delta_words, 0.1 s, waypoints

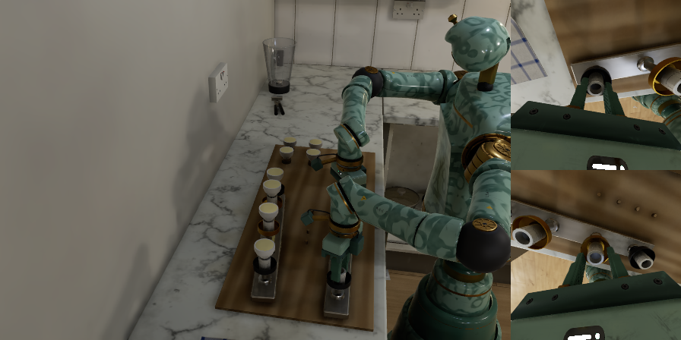R 230 774 1127, 0 100 -1, -32 1 95, 40. L 185 806 902, 0 100 0, 57 0 82, 28. Base. Camera 1821, -1 51 86, 100 1 0

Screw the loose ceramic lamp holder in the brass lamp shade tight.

R down 2 tipaway 1 ccw 36 L right 1 near 1 cw 38 close 3 B500501500
